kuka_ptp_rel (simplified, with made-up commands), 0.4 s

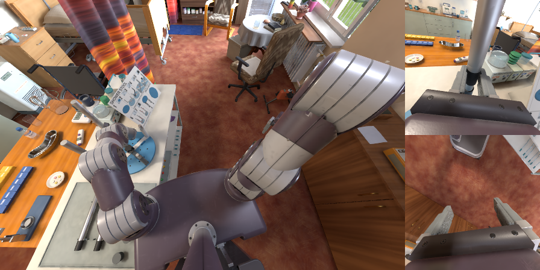R joints 58 -6 22 121 -1 43 0, 204 -419 394, -1 0 -100, 85 53 -1, 94. L joints 11 68 39 43 54 -55 156, 630 454 194, 56 79 -26, 82 -58 0, 28. Torso joints 870. Base. Camera 7 -19 929, 48 -14 -87, -27 -96 0

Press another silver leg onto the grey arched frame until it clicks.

R: PTP_REL {A1 -0.08, A2 -0.02, A3 0.00, A4 0.02, A5 -0.02, A6 0.00, A7 0.10}
L: PTP_REL {A1 0.04, A2 1.46, A3 -0.62, A4 -1.02, A5 0.07, A6 0.13, A7 -0.17}
L: GRIP(0.0)
